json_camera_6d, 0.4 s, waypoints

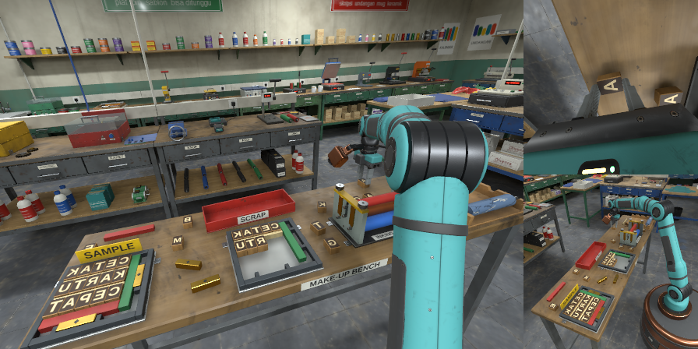R 428 19 987, 5 90 42, 29 39 -87, 41. Camera 498, -5 -90 -43
{"arm": {"position": [0.428, 0.019, 0.987], "rotation": [0.955, -0.164, 0.246, 0.292, 0.394, -0.872], "gripper": 0.041}}

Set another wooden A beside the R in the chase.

{"arm": {"position": [0.389, -0.013, 0.949], "rotation": [0.955, -0.164, 0.246, 0.292, 0.394, -0.871], "gripper": 0.033}}
